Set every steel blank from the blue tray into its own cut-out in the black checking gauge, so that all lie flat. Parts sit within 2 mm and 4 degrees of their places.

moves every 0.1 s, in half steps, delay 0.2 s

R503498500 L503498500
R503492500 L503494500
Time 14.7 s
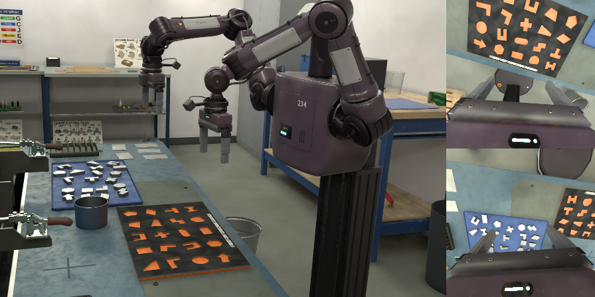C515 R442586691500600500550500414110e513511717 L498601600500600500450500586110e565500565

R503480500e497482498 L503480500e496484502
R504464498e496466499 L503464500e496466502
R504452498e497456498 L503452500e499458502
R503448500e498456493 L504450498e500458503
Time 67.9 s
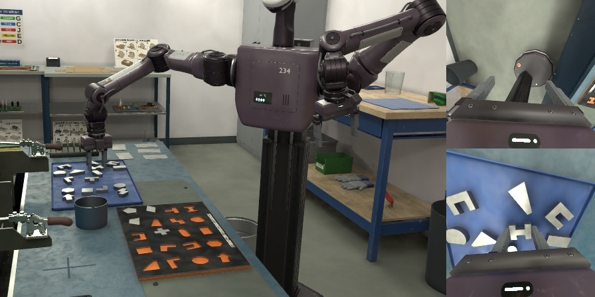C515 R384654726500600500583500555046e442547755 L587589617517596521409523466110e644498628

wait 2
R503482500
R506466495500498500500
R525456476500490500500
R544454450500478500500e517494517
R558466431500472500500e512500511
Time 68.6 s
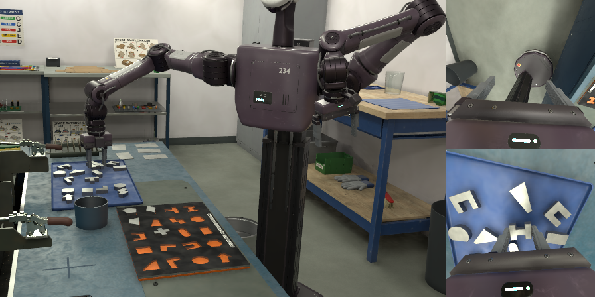C515 R385649725500600500582500557046e444545757 L587589617517596521409523466110e644498628

R566480420500470500500
R570492417501468498500
R570496417498468499500
R569498419498468499500e481510481
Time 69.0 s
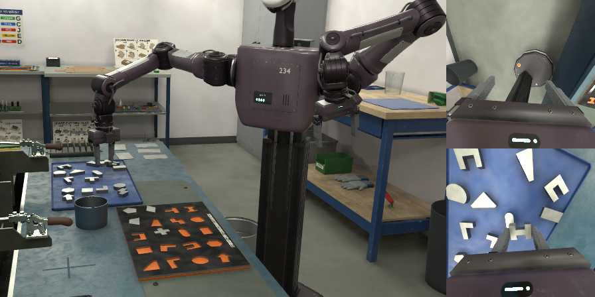C515 R398643709499600500568500573046e445544757 L588589617517596521409523466110e644498629

R570496417500468500500
R568496416500468500500
R570498417500468500500
R572498419500468500500
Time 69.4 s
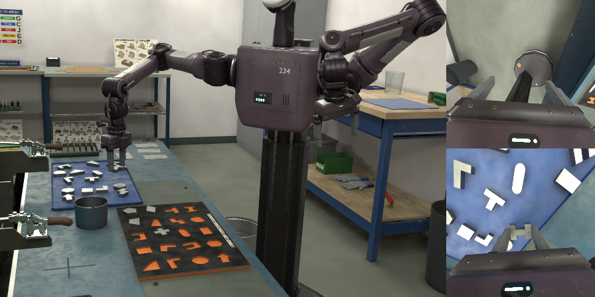C515 R411643693500600500551500586046e442546754 L587589617517596521409523466110e644498628

R573498420498468499500
R573498420498468499500
R572498421500470500500
R574498423500470500500
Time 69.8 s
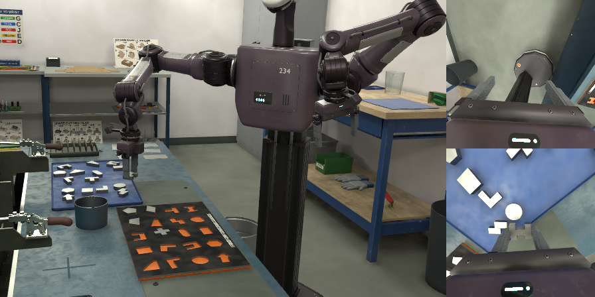C515 R427643675500600500528500596046e434547743 L587589617517596521409523466110e644498628

R578498423498468499500
R580498427500468500500e469516396
R582496429500468500500e477512389
R584496432500468500500e485510388
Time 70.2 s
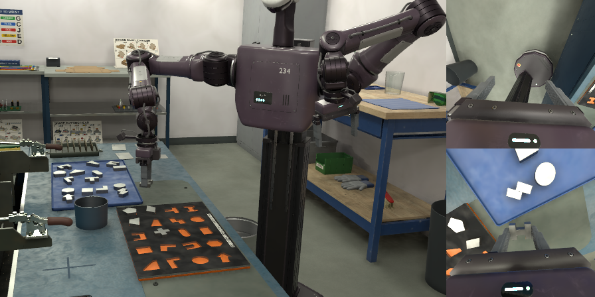C515 R444643658500600500504500600046e425551725 L587589617517596521409523466110e644498629

R589498439500468500500e495514388
R593500444498468499500e506500383
R593504451498470499500e517480379
R577510459500474500500e523476390
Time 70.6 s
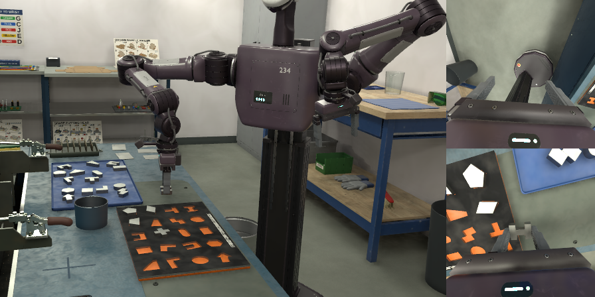C515 R465643641500600500476500597046e423553693 L587589617517596521409523466110e644497628

R558516471500480500500e524484416
R533520485498488499500e517504456
R511520495e506508485
Re502506494
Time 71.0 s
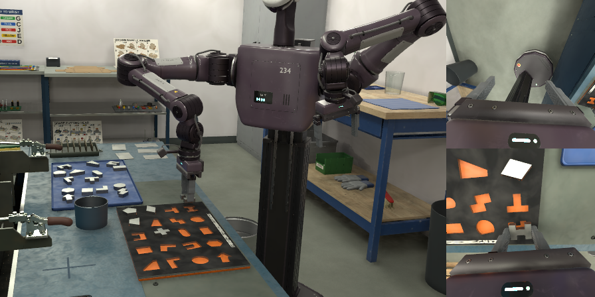C515 R480646633500600500459500591046e428551675 L588589617517596521409523466110e644498629

R500502503500500500500
hold
hold
hold
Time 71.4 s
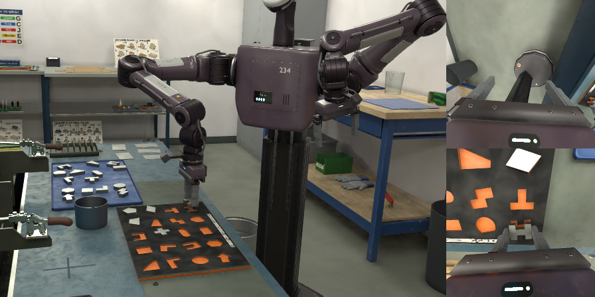C515 R481649633500600500458500591046e428551675 L588589617517596521409523466110e644497628

hold
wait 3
R499498502
hold
hold
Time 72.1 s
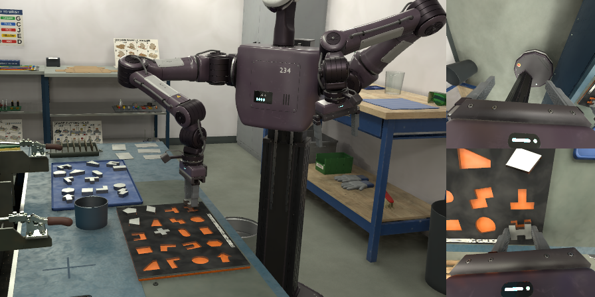C515 R481649633500600500459500591046e428551675 L588589617517596521409523466110e644497628

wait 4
R502506504
R502512504
R500514503
R500512503
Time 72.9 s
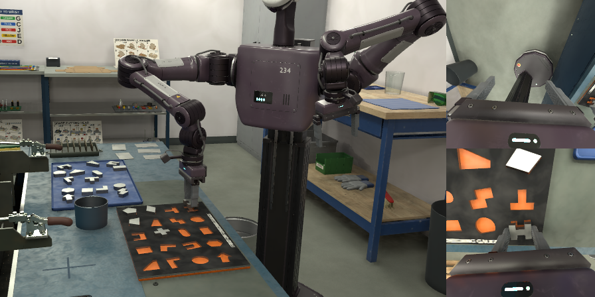C515 R481650633500600500459500591046e428552675 L588589617517596521409523466110e644497628

R500510503
R502508501
R502504501
hold
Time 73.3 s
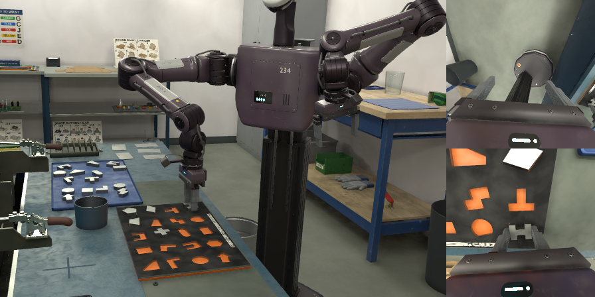C515 R481653633500600500459500591046e428553675 L588589617517596521409523466110e644497628

hold
R502498501
hold
hold
